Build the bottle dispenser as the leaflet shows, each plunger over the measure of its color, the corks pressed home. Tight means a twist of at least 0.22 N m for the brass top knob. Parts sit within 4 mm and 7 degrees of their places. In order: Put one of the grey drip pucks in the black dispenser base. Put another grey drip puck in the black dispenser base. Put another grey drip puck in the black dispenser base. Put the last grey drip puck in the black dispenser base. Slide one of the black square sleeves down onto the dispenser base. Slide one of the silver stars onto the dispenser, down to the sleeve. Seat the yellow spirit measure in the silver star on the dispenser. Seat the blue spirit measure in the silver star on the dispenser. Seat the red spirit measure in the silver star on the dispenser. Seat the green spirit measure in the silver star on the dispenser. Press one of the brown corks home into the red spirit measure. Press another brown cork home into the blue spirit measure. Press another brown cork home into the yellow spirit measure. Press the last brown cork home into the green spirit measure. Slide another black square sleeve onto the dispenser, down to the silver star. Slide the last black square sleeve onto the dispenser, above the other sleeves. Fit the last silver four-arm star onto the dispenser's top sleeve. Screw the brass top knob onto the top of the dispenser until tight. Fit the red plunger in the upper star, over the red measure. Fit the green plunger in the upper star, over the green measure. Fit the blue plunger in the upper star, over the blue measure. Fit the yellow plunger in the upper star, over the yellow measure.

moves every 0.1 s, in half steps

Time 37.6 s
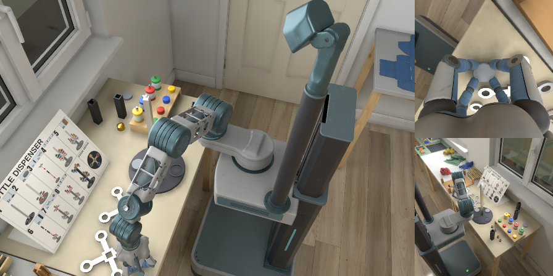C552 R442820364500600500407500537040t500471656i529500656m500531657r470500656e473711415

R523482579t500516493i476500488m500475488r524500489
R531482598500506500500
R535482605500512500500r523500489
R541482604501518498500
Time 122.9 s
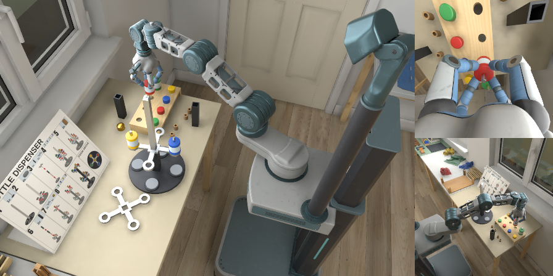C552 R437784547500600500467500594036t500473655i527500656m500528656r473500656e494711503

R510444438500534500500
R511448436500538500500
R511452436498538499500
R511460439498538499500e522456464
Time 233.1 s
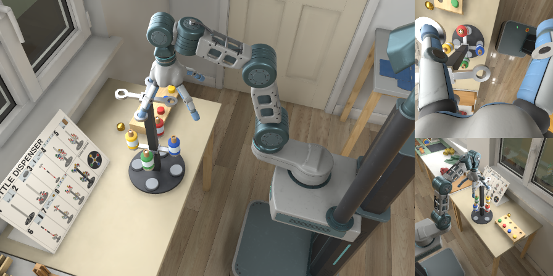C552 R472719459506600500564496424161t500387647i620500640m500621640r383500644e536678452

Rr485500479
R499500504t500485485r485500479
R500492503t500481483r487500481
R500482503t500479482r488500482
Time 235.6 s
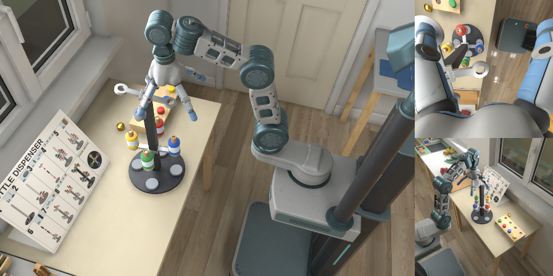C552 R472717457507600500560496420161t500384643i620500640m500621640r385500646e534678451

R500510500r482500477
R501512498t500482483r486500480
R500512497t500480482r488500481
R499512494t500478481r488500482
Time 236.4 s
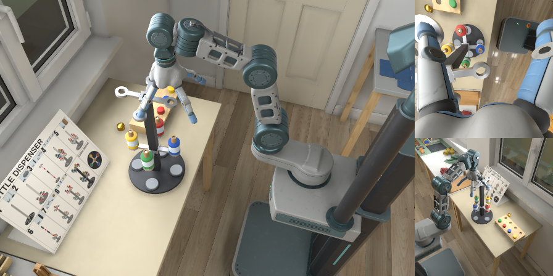C552 R472718457506600500559497419161t500384645i620500640m500621640r386500646e536678451

R501498506t500481479r481500477
Rt500484481r481500476
R499496507t500486483r481500476
R499490507t500487484r481500476
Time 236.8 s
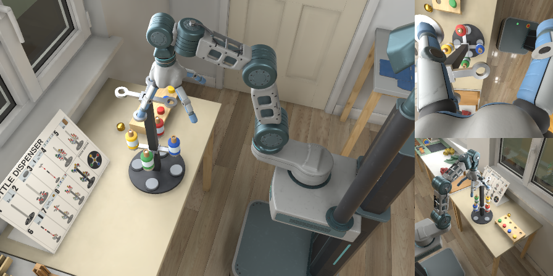C552 R472718457506600500560496420161t500384645i620500640m500621640r385500646e536677451

R501480506r481500476
R499474504t500488484r482500477
R500474500r483500477
R500484497t500481483r488500481
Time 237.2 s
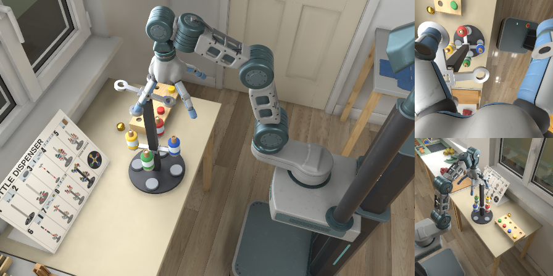C552 R472714458506600500559497419161t500393647i620500640m500621640r377500639e534678451

Rt500475480r490500484
R500498500t500473478r491500484
Rt500475478r487500481
Rt500479477r483500478
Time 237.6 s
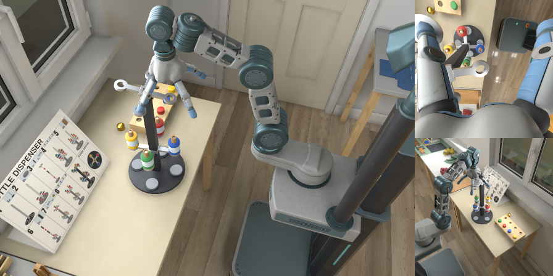C552 R472713458506600500558497419161t500383644i620500640m500621640r387500647e533678451

Rt500483480r481500476
R500498500500498500500t500485482r480500476
R499500502500496497500t500487484r480500476
R499502502499496494500t500488485r481500476
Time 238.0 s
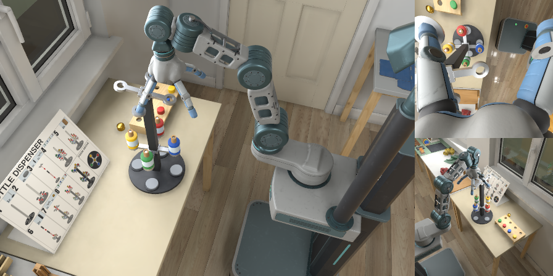C552 R472713458507600500560496420161t500385646i620500640m500621640r384500645e532678451

R499502502501496493500t500487484r483500478
R500502500501496496500r483500477
Rt500482483r487500481
Rt500477481r489500483
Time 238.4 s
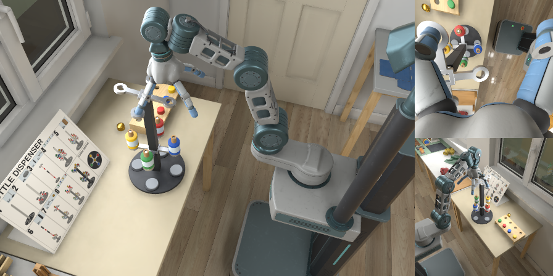C552 R472714458511599500561493421161t500392646i620500640m500621640r378500640e530679451

Rt500475479r489500483
R499498502t500476478r487500481
Rt500480477r483500477
Rr481500476
Rt500483481r481500476
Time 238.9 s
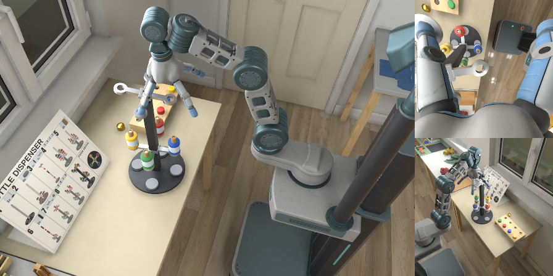C552 R472714458511599500561493421161t500383644i620500640m500621640r387500647e530679452

R500504500t500485482r480500475
R500508500t500487484r480500476
R501510498t500486483r482500477
R501510498t500486483r484500478
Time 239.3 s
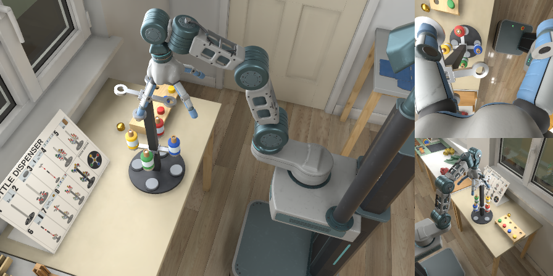C552 R472716458511599500561493421161t500385644i620500640m500621640r384500645e531679452

R501510498r484500478
R501510498t500482483r487500481
R500510497t500479482r488500482
R498508496t500476479r489500482
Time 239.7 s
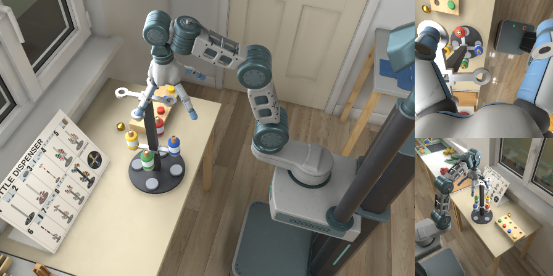C552 R472717458509600500560495420161t500391646i620500640m500621640r378500640e532678452

Rt500474477r489500482
R500504497t500476477r485500480
R500500503498500499500t500480477r481500476
R501500506t500482479r480500475
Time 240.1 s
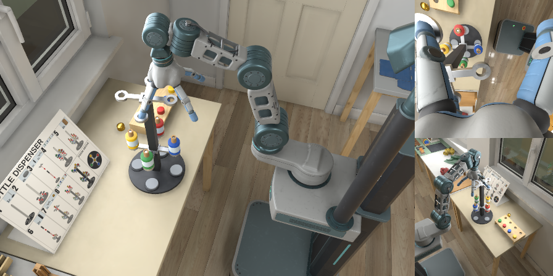C552 R472718457510599500562494421161t500382643i620500640m500621640r388500648e532679451

Rt500484481r480500475
Rt500487484i499500501m500499501r484500481
R499500504t500499496i494500503m500494503r515500507
R496496505t500501498r504500502
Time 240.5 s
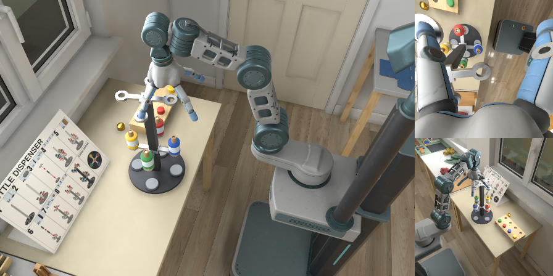C552 R472718457511599500562493422161t500382644i619500641m500620640r387500645e532679452

R493494505t500502499i494500503m500494503r491500494
R493494505t500503502i497500502m500497502
Rt500503502r499500498
R498498499
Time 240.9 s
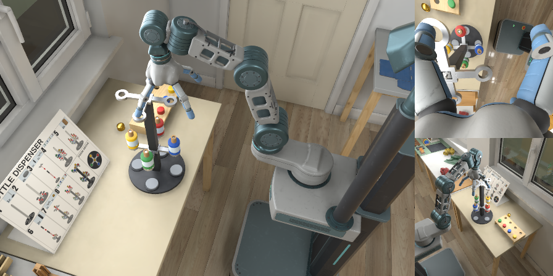C552 R470717458511599500561493421161t500385644i613500645m500613644r381500642e530679452

R500500497
hold
hold
hold
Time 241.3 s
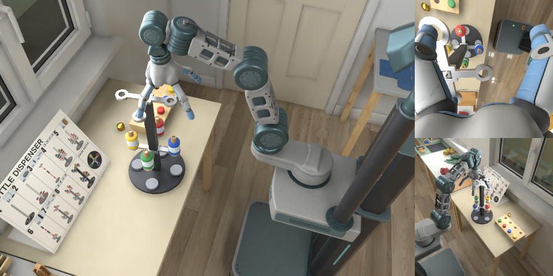C552 R470717458511599500561493421161t500387645i612500645m500613645r388500645e530679452

R500498500
R500494500502500507500
R500490500501500514500
R503484500502500520500
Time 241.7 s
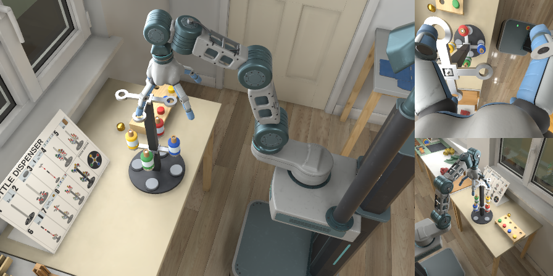C552 R470716458504600501562498421161t500387645i612500645m500613645r388500645e533678451

R504482501502500523500
R511484499500500518500
R523488498501502511500
R538496495501506506500
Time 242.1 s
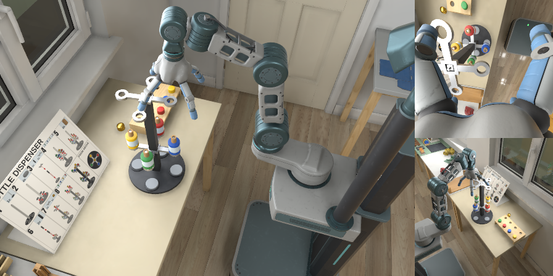C552 R473713457493600502560506421161t500387645i612500645m500613645r388500645e543676451

R553500492499508502500t500504503i495500503m500495503r504500503
R556504492498510499500
R552506494500510497500t500510507i490500507m500490507r510500507
R546508491500510497500t500506504i496500503m500495503r506500504
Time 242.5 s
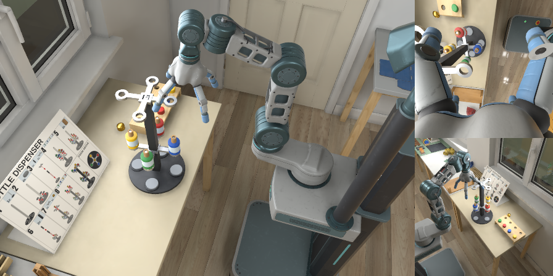C552 R484714456493600502554506416161t500394650i606500649m500606649r394500649e555675450

R545510493498512499500t500511507i492500506m500491506r511500507
R544512494498512499500t500505503i490500506m500490506r510500506
R541514495498510499500t500510506i489500507m500490507r510500506
R535516495498510499500t500511504i488500505m500491505r511500504
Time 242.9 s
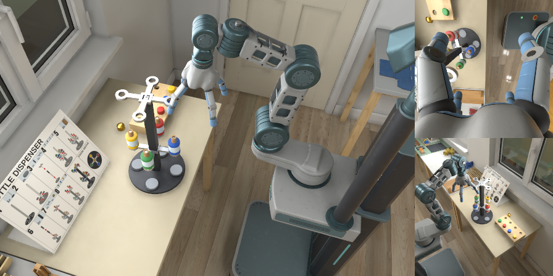C552 R493717454493600502547505412161t500404656i596500656m500597656r404500656e565676450

R531518497498510499500t500511503i489500503m500490503r511500502
R526518500500510500500t500508501i489500501m500488501r507500501
R523520504500510500500t500509500i490500500m500488500r510500500
R519522508498508499500t500511500i489500500m500489500r511500500
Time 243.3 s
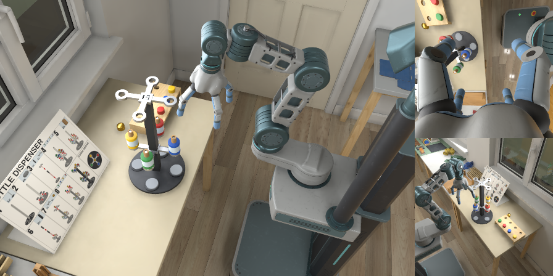C552 R499721455493600502541504409148t500417658i583500658m500583658r416500658e571677449

R517522514498508499500t500502500i497500501m500497501r505500501
R516522521498510499500t500512502i481500503m500481503r520500503
R515524526501512498500t500508499i492500499m500491499r508500499
R514524533500514500500t500509499r508500498
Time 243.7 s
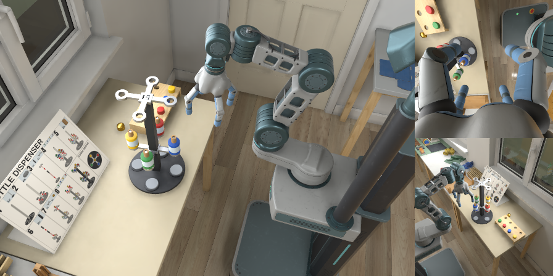C552 R502726459494600502533504406122t500428659i570500659m500570659r431500659e575678449

R514522540498516499500t500507499i496500498m500496498r504500498
R516522552498518499500t500511499i491500499m500490499r509500499
R517522561498518499500t500511500i489500500m500488500r512500500
R519520568500520500500t500511500i489500500m500488500r512500500
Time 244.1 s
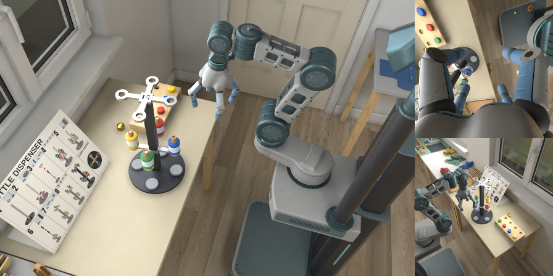C552 R506731470495600501521502402103t500439657i562500658m500561657r439500658e577678451

R521518575500522500500t500512500i489500500m500488500r512500500e510496526
R520516579498524499500t500512500i488500500m500488500r512500500e508494535
R522514583498522499500t500512500i488500500m500488500r512500500
R520514579500520500500t500512500i488500500m500488500r512500500
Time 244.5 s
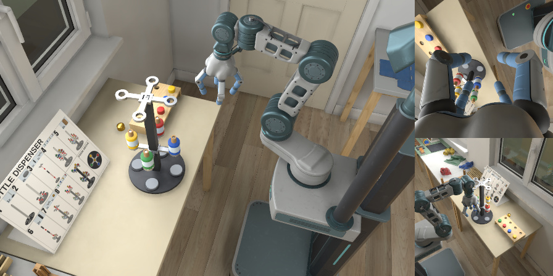C552 R510735485496600501506501400079t500452658i551500658m500549658r451500658e578677457

R520512576500518500500t500512500i487500500m500488500r512500500
R518510572500514500500t500505500i488500500m500489500r511500500
R518510567500508500500t500505500i494500500m500495500r505500500
R515508551t500503499i496500499m500497499r503500499
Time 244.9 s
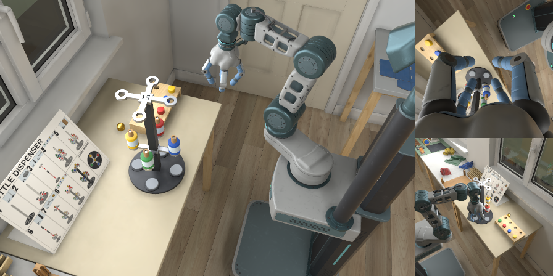C552 R514737502496600501496500400056t500462658i537500658m500537658r463500658e576676461

R510506535t500510497i487500496m500488496r512500496
R504502517t500501500i498500500m500499500r501500500
Rt500505498i490500497m500491497r510500497
R500498500t500497502i504500502m500504502r496500502
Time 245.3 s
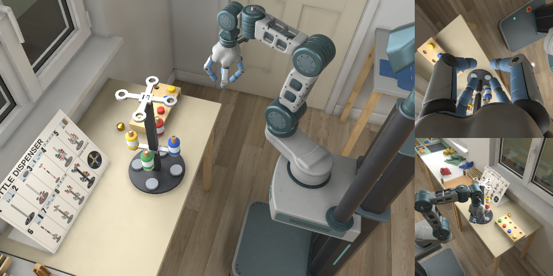C552 R515738506496600501496501400044t500468656i530500656m500531656r470500656e575676462

Rt500498501
hold
R500500500 B504500499
B515500499
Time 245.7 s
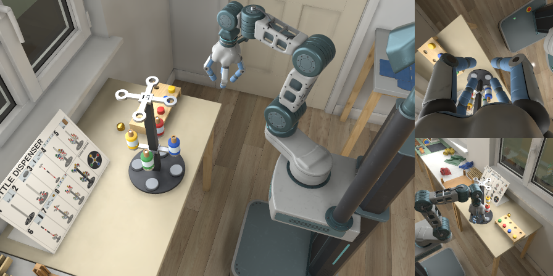C552 R514738506496600501496501400051t500465657i534500658m500535657r466500658e575676462

Ri501500500 B530500500
B543500500
B551500500
B553500499
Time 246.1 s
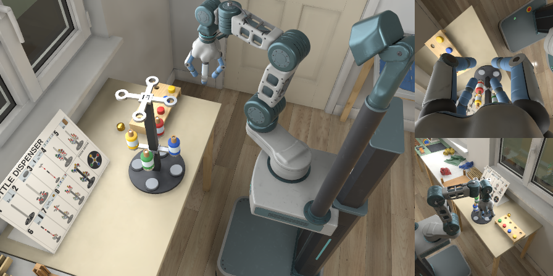C552 R495738512496600501496501400051t500465657i535500658m500535657r465500658e558676467

B550500499
B543500499
B531500500
B516500500
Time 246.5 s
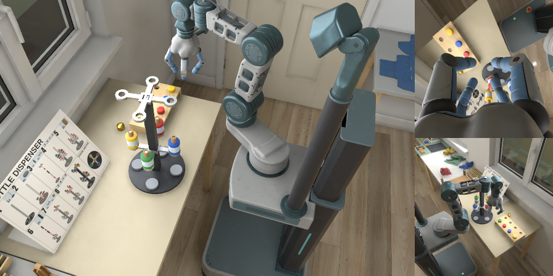C552 R478738517497600501496501400051t500465657i535500658m500535657r465500658e540676473

hold
hold
hold
hold
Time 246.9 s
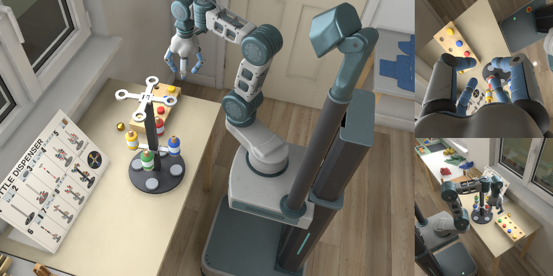C552 R479738517496600501496501400051t500465657i535500658m500535657r465500658e539676473

hold
hold
hold
R499500504
R499498507e503498515
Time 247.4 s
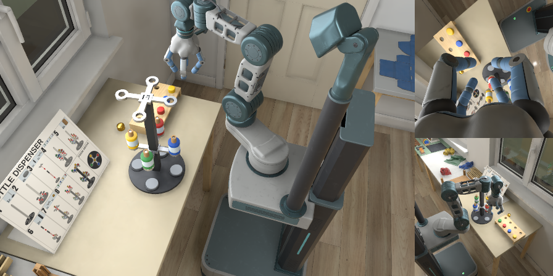C552 R479738517496600501496501400051t500465657i535500658m500535657r465500658e539676473

R498496512e508498525
R499496514e510498532
R497498516e512498536
R499498514e513498537
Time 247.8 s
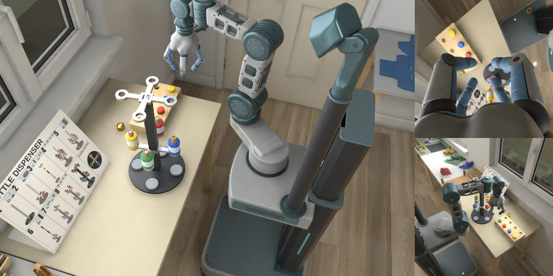C552 R478737519497600501496501400051t500465657i535500658m500535657r465500658e541675480

R500498513e515498538
R500498510e516500537
Re518500535
R501500498e517502530
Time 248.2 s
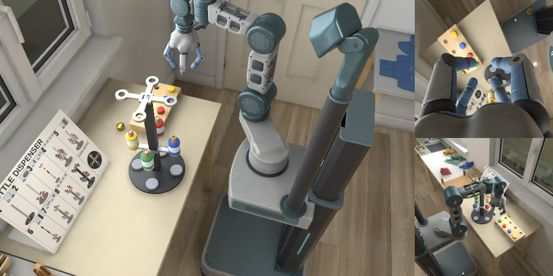C552 R478737522497600501496501400051t500465657i535500658m500535657r465500658e544675487

R502502494e518504522
R502504488e516504518
R501504486e514504511
R503502484e512504507
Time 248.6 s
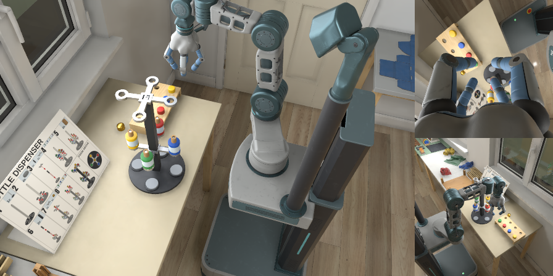C552 R479737520497600501496501400051t500465657i535500658m500535657r465500658e547676491

R500502484e509504505
R500504487e507504504
R500502490
hold
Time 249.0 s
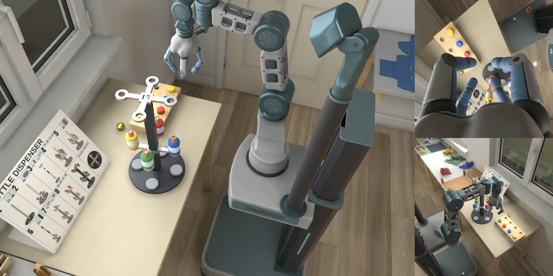C552 R479738517497600501496501400051t500465657i535500658m500535657r465500658e549677492

hold
hold
R482502500
R462502499
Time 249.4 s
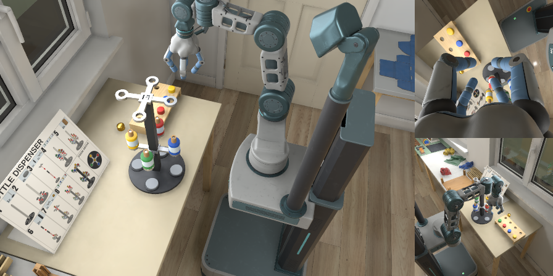C552 R477738517496600501496501400051t500465657i535500658m500535657r465500658e548677492

R433502499500508500500
R415500500498516499500
R399504500498524499500
R393510500500528500500
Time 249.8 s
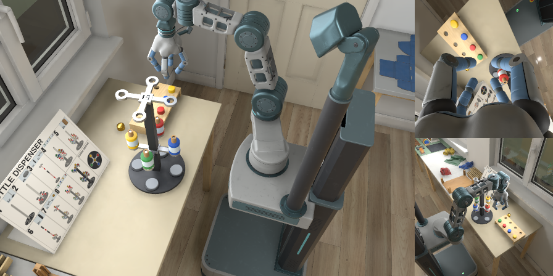C552 R463738517497600501488500401051t500465657i535500658m500535657r465500658e531680495

R396520500500532500500
R398530501500534500500e397544508
R402544502500536500500e404540503
R411558501500536500500e412532500
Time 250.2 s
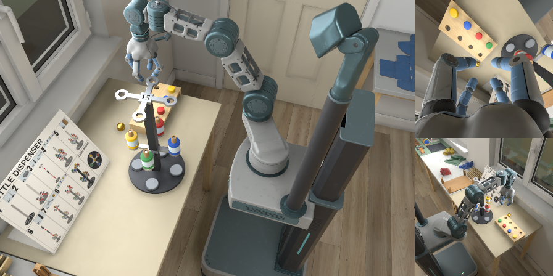C552 R441743517499600500465500406051t500465657i535500658m500535658r465500658e508688497

R420570499500536500500e423530499
R429580498500534500500
R436586499500530500500
R443590497500528500500
